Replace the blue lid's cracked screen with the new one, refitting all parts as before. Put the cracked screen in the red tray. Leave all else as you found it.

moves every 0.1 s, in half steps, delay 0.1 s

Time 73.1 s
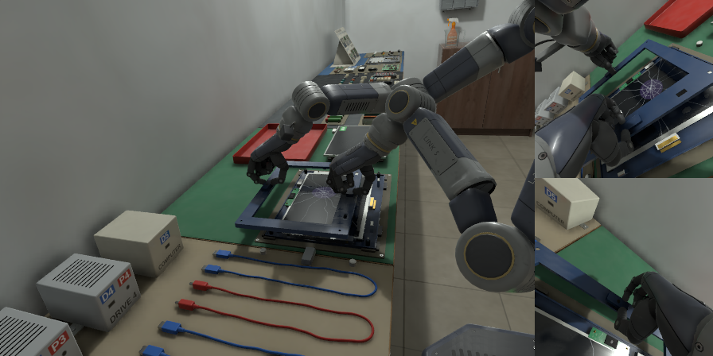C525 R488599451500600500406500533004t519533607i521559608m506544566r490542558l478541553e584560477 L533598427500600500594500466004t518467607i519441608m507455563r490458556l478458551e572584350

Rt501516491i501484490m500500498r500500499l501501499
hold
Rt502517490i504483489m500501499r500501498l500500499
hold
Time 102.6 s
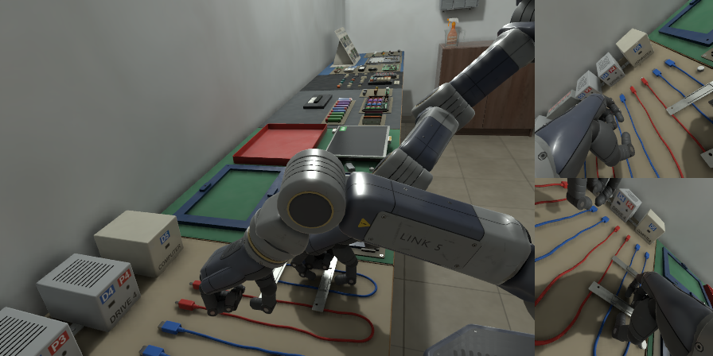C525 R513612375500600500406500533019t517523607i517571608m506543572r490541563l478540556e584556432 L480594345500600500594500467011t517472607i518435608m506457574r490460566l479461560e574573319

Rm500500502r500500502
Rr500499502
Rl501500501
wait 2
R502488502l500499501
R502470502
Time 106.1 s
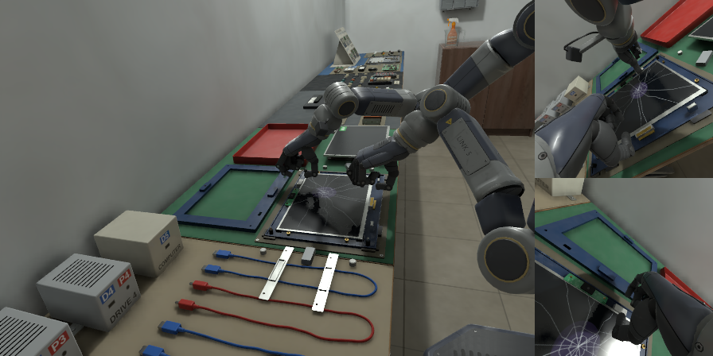C525 R509604469500600500406500533019t517523606i517571608m506543574r490540566l479539560e604572492 L547602431491600503594509467011t517472607i518435608m506457574r490459566l479461560e587591351

hold
L500498500500500500500
hold
L502500498
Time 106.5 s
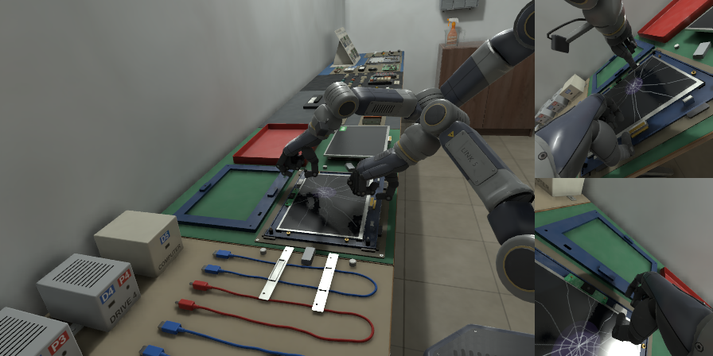C525 R509604469500600500406500533019t517523606i517571608m506543574r490540566l479539560e604572492 L547604431490599503594510467011t517472607i518435608m506457574r490459566l479461560e587591351

hold
hold
hold
hold
hold
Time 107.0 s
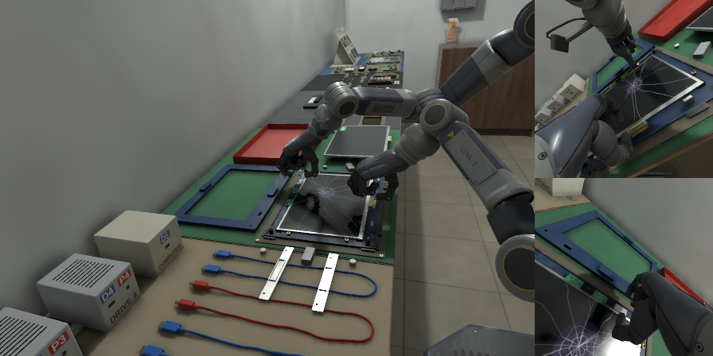C525 R509604469500600500406500533019t517523606i517571608m506543574r490540566l479539560e604572492 L547604431490599503594510467011t517472607i518435608m506457574r490459566l479461560e588591351

R500500498 L499500496
hold
hold
hold
Le487496495
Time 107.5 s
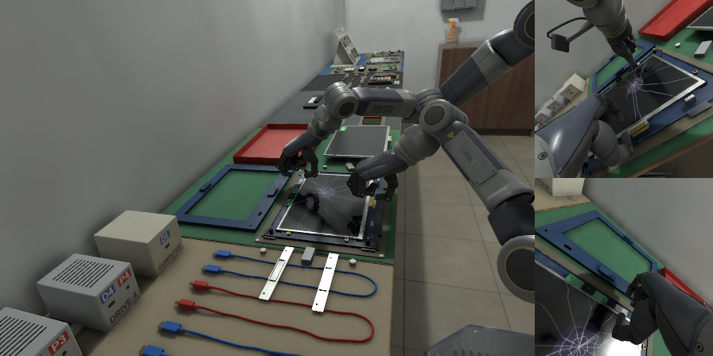C525 R509604469500600500406500533019t517523606i517571608m506543574r490540566l479539560e604572492 L547604431490599504594510467011t517472607i518435608m506457574r490459566l479461560e588591350

Le463486489
Le444476483
Le438470484
Le435468486
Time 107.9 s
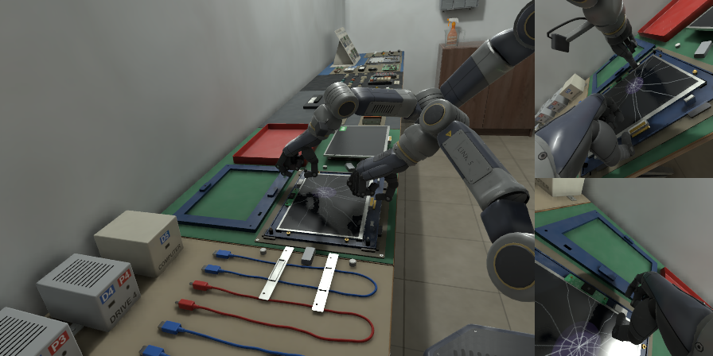C525 R509604469500600500406500533019t517523606i517571608m506543574r490540566l479539560e604572492 L547604431490599504594510467011t517472607i518435608m506457574r490459566l479461560e582588348

Le435464490
Le449468492
hold
hold
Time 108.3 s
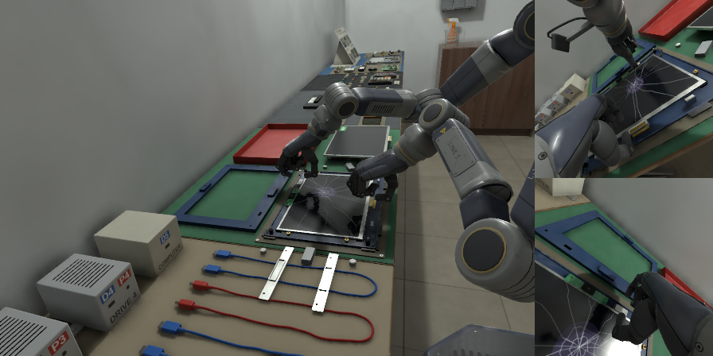C525 R509604469500600500406500533019t517523606i517571608m506543574r490540566l479539560e604572492 L547604431490599504594511467011t517472607i518435608m506457574r490459566l479461560e568581346

hold
hold
R502514500t500505500i500495500 L502514498
R504526501 L504528499
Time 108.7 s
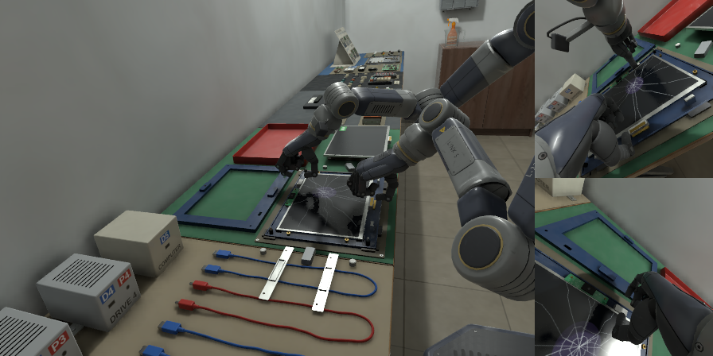C525 R509605469500600500406500533019t517524606i517571608m506543574r490540566l479539560e604572492 L547605431490599504594510467011t517472607i518435608m506457574r490459566l479461560e568581346

R504526501t500502500i500499500 L504526499
R502518500t500501499i500498499m500500499l500500499 L502516498
R502510500t500499500i500499500m500501500l500501500 L502510500
R502504498t500499500i500497500m500500499 L502506500
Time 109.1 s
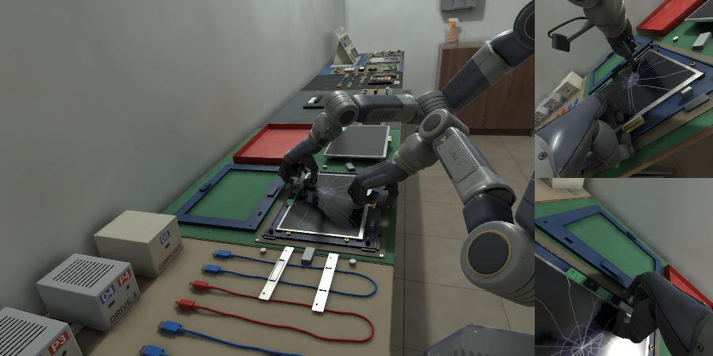C525 R509610469500600500406500533013t517527606i517567607m506543574r490540566l478539559e606574491 L547610431490599503594510467011t517472607i518435608m506457574r490459566l479461560e571582344

R502502498t500503499i501494498m500500498r500500498l501501499
Rt500501500i500499500m499500500r500500501l501500500 L500500498
Rm500500501r500500501
hold
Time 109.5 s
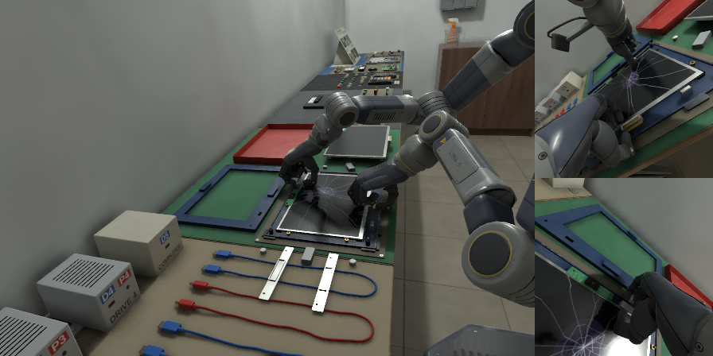C525 R510610469500600500406500533010t517529605i518564607m506543573r490540566l479539559e606574491 L547610431490599504594510467011t517472607i518435608m506457574r490459566l479461560e571582344

Rt501503501i501496501 Lt500496500i500504500
Rt501504501 Lt500495500i500505500
Ri501495500 Li500505500
R500500500t500503500i500494499 Li501505500
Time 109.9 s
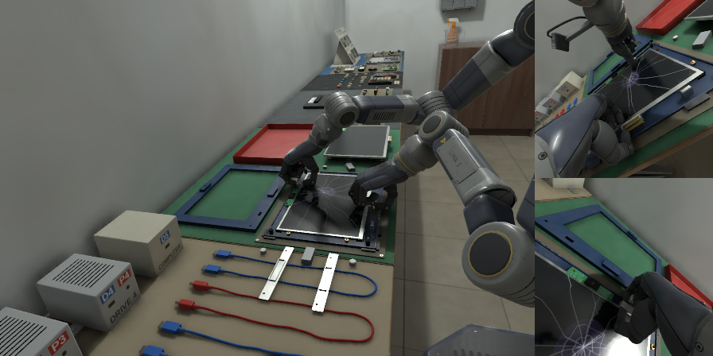C525 R510610469500600500406500533006t517531606i519561608m506543574r490540566l479539559e606574491 L547610431490599504594510467005t517468607i518439608m506457574r490459566l479461560e571582344

Rt500503500i500495500 L502500500i501505500
Ri500495500 Lt500498499i501505500e494496501
Ri500501500 Lt500497499i500505500
Rt502511494i503488492m500500499r500500499l500500499 Lt500497500i499499500
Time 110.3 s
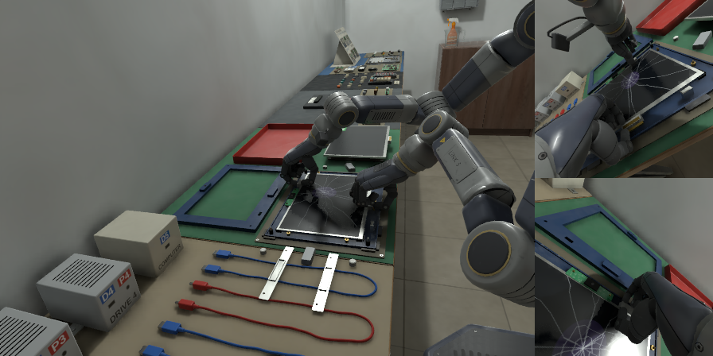C525 R509610469500600500406500533002t517533606i518557609m506543574r490540566l479539559e606574491 L547610431490599504594510467000t517465606i519444608m506457574r490459566l479461560e570582344

Rt503523485i505478482m500500497r500500497l500500497 Lt501496498i501505497r500500499l500500499
Rt505530476i508471473 Lt503483489i504517488m500500498r500500497l500500497
Rm500500497r500500497 Lt504473479i506526478m500500497
Rt505531475i508470472m500500497r500500497l501500498 Lt505470475i508529474m500500497r500500497l501500497
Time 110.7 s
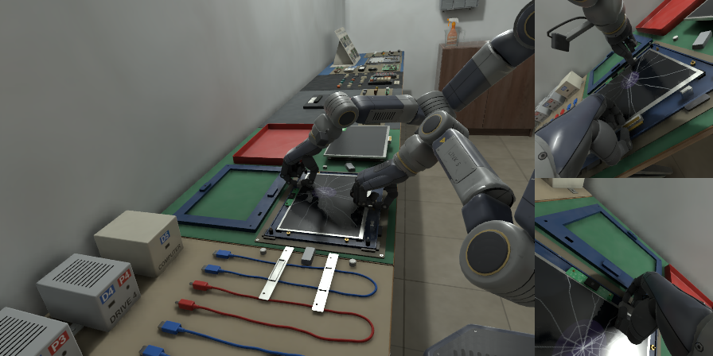C525 R509610469500600500406500533000t518535606i519558608m507544571r490540563l479539557e606574491 L547610431490599504594510467000t518464606i519443608m507457573r490459564l478461558e570582344

Rm500500497l501501498 Lt505469474i508530473m500500497r500500497l501499498
R500500500500500498500m500500497r500500497l501501498 L500496500498500498500m500500497l501499498
R500500500499500496500m500500497r500500497l500500498 L500490500499500496500i508531472m500500497r500500497l500500498
R500500500497500493500 L500486500499500496500m500500497r500500497l500500498
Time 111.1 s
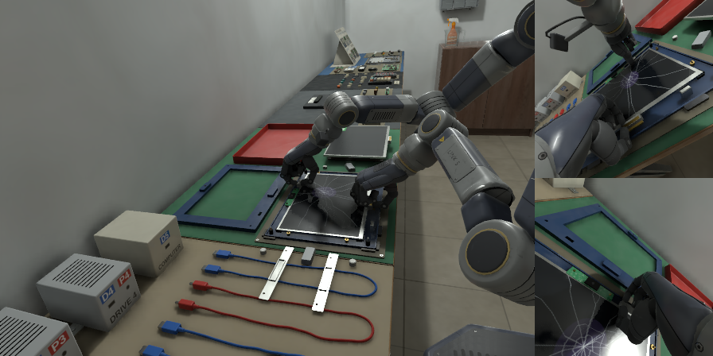C525 R510610469502600500406502533000t518536606i518559608m507544567r490540560l479540554e605574491 L547610431492600503594508467000t518463607i519442608m507457569r490459561l479460555e570582345

R500500500497502493500m500500497r500501497l500500498 L500486500499500494500
R504498499 L504490499499500496500m500500497r500499497l500499498
R509498498 L509494498
R511498498i508468471m500501498r499501499l500501499 L511496496m500500497l500499498
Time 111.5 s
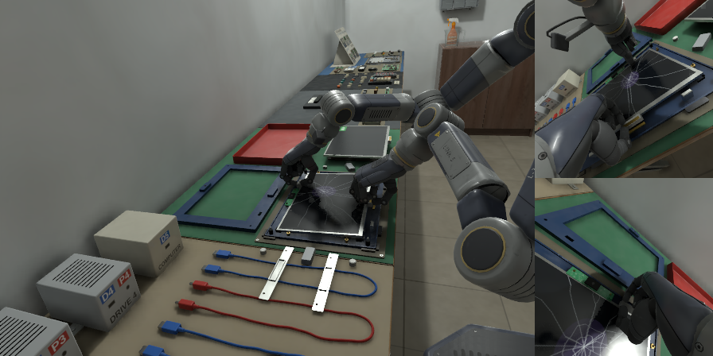C525 R510610469505600498406505534000t518536606i518559608m507544564r491541557l479540552e605573491 L548608431495600502594505467000t518462607i519442608m507457565r490459558l479459553e569581346

R511498496 L511496496m500499498r499499499
R509494498 L509494498
R506488499r500502499l500501499 L507490497
R504480499 L505482497m500499499r500499499
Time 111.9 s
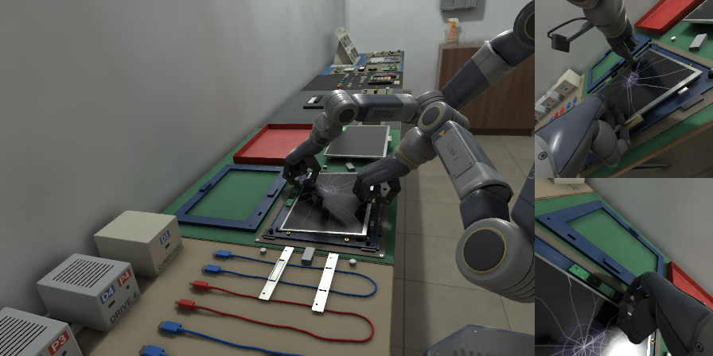C525 R512610468505600498406505534000t518537606i519559608m507545563r490542556l478541551e605574491 L549607430495600502594505467000t518462607i519442608m507456564r490458557l478459552e570582346

R502472498 L502474498
R502464498 L502464500
R500456500e486480512 L502456500
R498456510 L498456510500500502500
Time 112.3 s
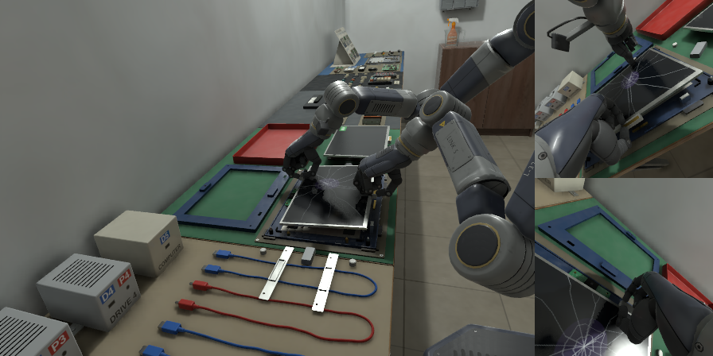C525 R512604468505600498406505534000t518537606i519559608m507545563r490543556l478542551e604573491 L550601430496600502594505467000t518462607i519442608m507455563r490457556l478459551e568581347

R493460525 L494462523
R486476544500500502500 L488480543500500502500e467478545
R481488558502498502500 L483494558501500504500e470478549
R480494565502500502500 L480500563e476480551
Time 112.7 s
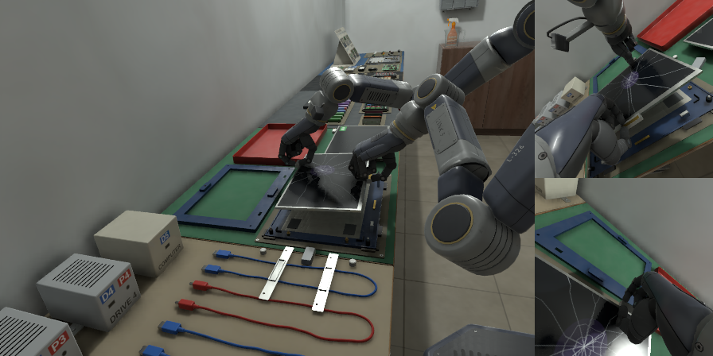C525 R509597477504600499406504533000t518537606i519559608m507545563r490543556l478542551e602568496 L547595439494600502594507467000t518462607i519442608m507455563r490457556l478459551e561576358

R478494563501500504500 L480500563501500504500e480480551
R480496563501500504500 L480500563e483478550
R480494561501500504500 L481502559501500504500e487478548
R484494552501500504500 L484502552e490482541
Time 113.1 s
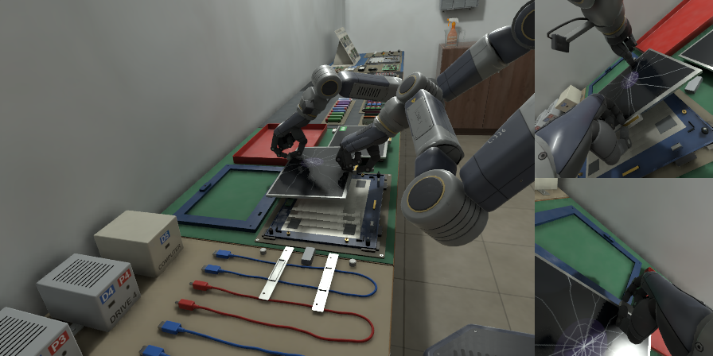C525 R504597491502600499406502533000t518537606i519559608m507545563r490543556l478542551e602565499 L542596453492600503594509467000t518462607i519442608m507455563r490457556l478459551e557572369

R486494540501500504500 L488502541501498504500e494486531
R492496521 L494500521
R499496506 L499498504502500500500
hold
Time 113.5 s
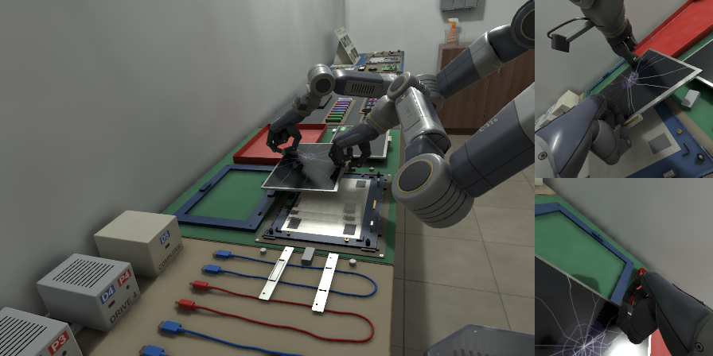C525 R501596497500600500406500533000t518537606i519559608m507545563r490543556l478542551e602564500 L540596459490599503594510468000t518462607i519442608m507455563r490457556l478459551e557569374

hold
hold
L502500498500500502500
hold
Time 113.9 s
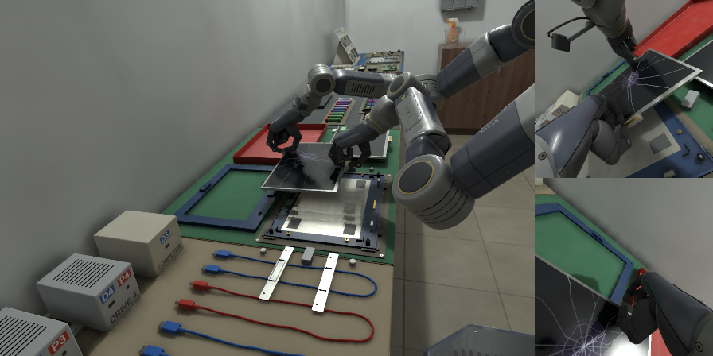C525 R501596497500600500406500533000t518537606i519559608m507545563r490543556l478542551e602564500 L540596459490599504594510468000t518462607i519442608m507455563r490457556l478459551e557570374

hold
hold
B503495500
B507486500
L500498500 B512475500
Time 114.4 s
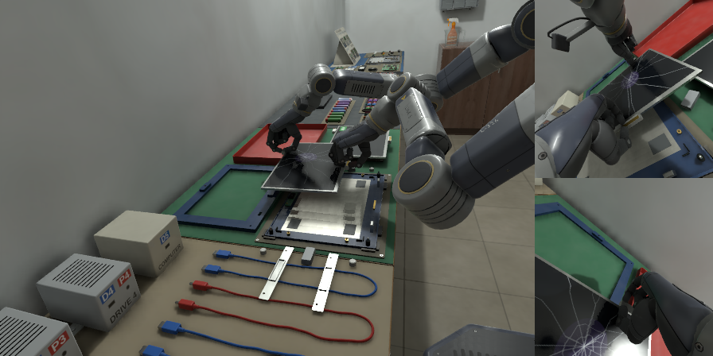C525 R501596498500600500406500533000t518537606i519559608m507545563r490543556l478542551e602564503 L539596460490599504594511468000t518462607i519442608m507455563r490457556l478459551e556570376

R501502506500500500500 B517465500
B522457499
L503498505 B525451499
B527446500
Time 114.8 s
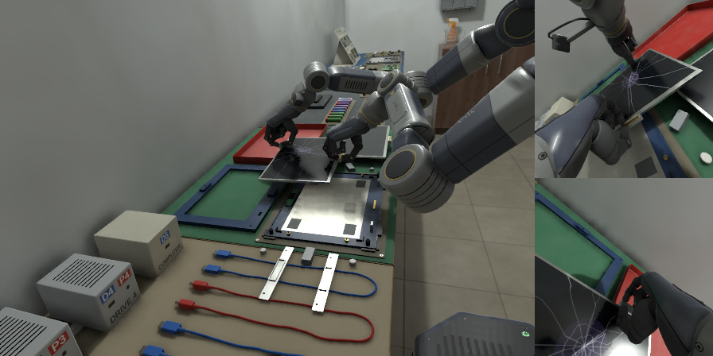C525 R499596513500600500406500533000t518537606i519559608m507545563r490543556l478542551e600564516 L537596475490599504594511467000t518462607i519442608m507455563r490457556l478459551e554570390

B528443500
B529441500
R504496501 B529442499
B528444500
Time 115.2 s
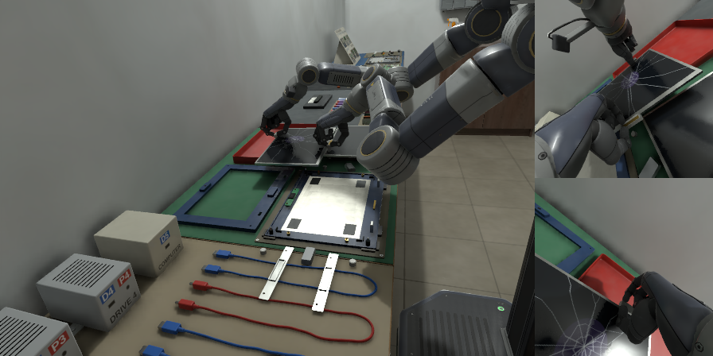C525 R496596544500600500406500533000t518537606i519559608m507545563r490543556l478542551e596564551 L534596506490599504594511467000t518462607i519442608m507455563r490457556l478459551e550570424

B526448500
B523454500
B519462499
B515470499
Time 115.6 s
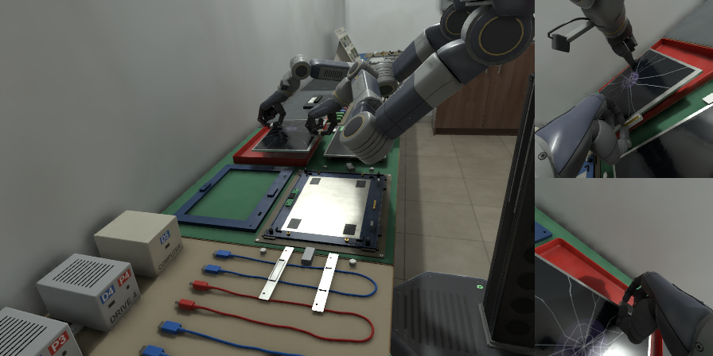C525 R493596567500600500406500533000t518537606i519559608m507545563r490543556l478542551e594564569 L531596529490599503594510467000t518462607i519442608m507455563r490457556l478459551e548570443

Li508532470 B510479500
R501496494 B505490500
hold
hold
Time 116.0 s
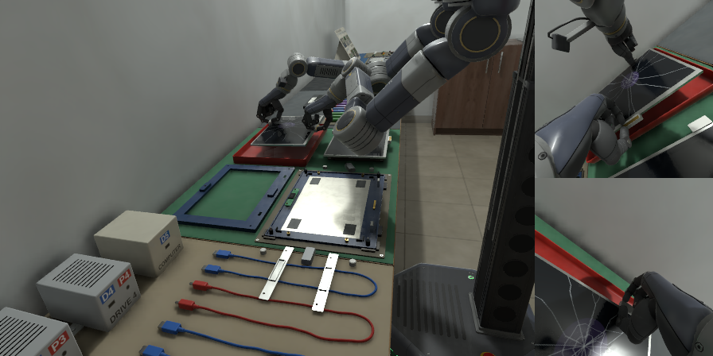C525 R492596578500600500406500533000t518537606i519559608m507545563r490543556l478542551e593564580 L530596540490599503594510467000t518462607i519442608m507455563r490457556l478459551e547570453

hold
hold
hold
hold
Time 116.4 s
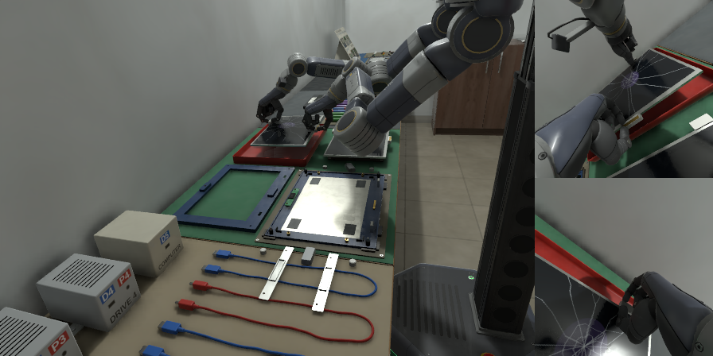C525 R492596577500600500406500533000t518537606i519559608m507545563r490543556l478542551e593564580 L530596538490599504594511467000t518462607i519442608m507455563r490457556l478459551e547570453

hold
hold
hold
hold
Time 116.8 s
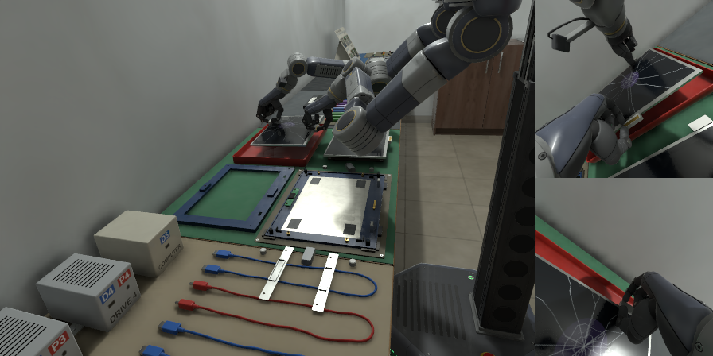C525 R492596577500600500406500533000t518537606i519559608m507545563r490543556l478542551e593564580 L530596539490599504594511467000t518462607i519442608m507455563r490457556l478459551e546570454

hold
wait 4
R501514496494500491500t505528476i508468470 L499494496494500491500
R501532496489502482500 L497492495489500482500
R501538494489502482500 L497500495489502482500
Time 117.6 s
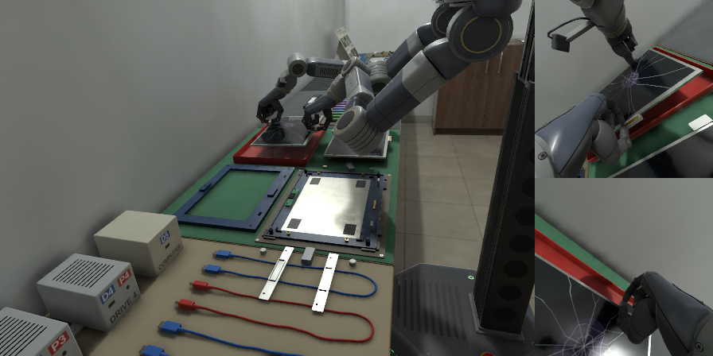C525 R492598577503600498406503533000t518537606i519559608m507545563r490543556l478542551e592563580 L530596539493600502594507467000t518462607i519442608m507455563r490457556l478459551e546569454

R503536494494500489500 L499512496494502489500
R503534494497500495500 L501522496497500495500
R503530496 L503526496
R502522498 L502522498
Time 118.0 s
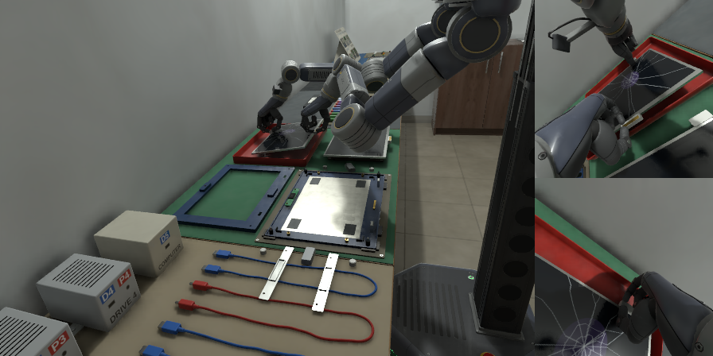C525 R492607576512599493407514533000t518537606i519559608m507545563r490543556l478542551e589563577 L529599538503600496594496466000t518462607i519442608m507455563r490457556l478459551e546569455

R502512498 L502514498
R500506498 L500506498
R502504498 L500504498
hold
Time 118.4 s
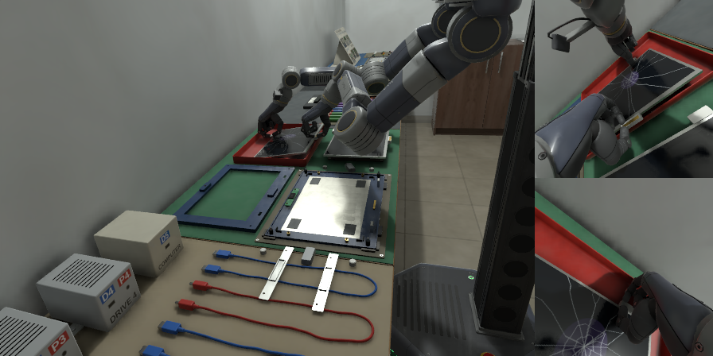C525 R492610576512599493407514533000t518537606i519559608m507545563r490543556l478542551e589564576 L529603538503600496594496466000t518462607i519442608m507455563r490457556l478459551e547570455

R502500498 L502500498
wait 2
Rt503523483i506473479 Lt504472474
Rt501509495i502489494
Rt500499500i500501500
Rt500498500i500503500
Rt500497500i499504500
